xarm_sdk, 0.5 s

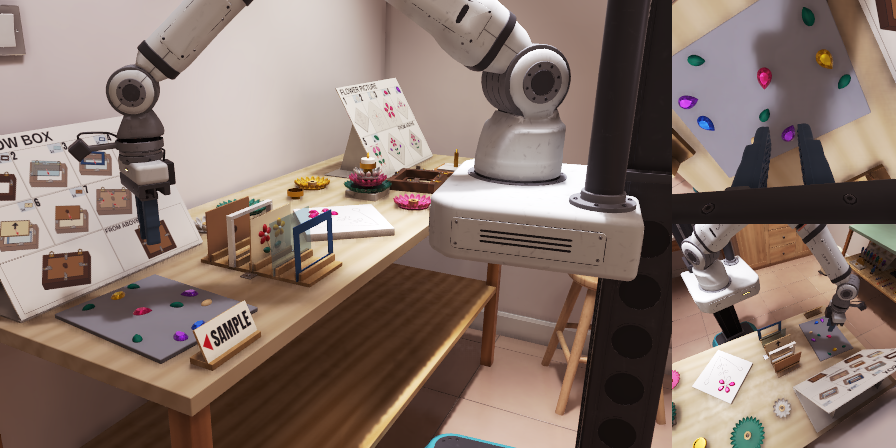R 578 339 887, -1 -1 -100, 81 -59 0, 23. Base. Camera -43 1089 1200, 36 -88 -31, -93 -37 0
arm.set_servo_cartesian([577.9, 339.5, 886.9, -180.0, 0.6, 53.9])
arm.set_gripper_position(177)
base.move(0.0, 0.0, 0.0)

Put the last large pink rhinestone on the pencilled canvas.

arm.set_servo_cartesian([583.2, 384.0, 813.3, -179.9, 0.1, 46.1])
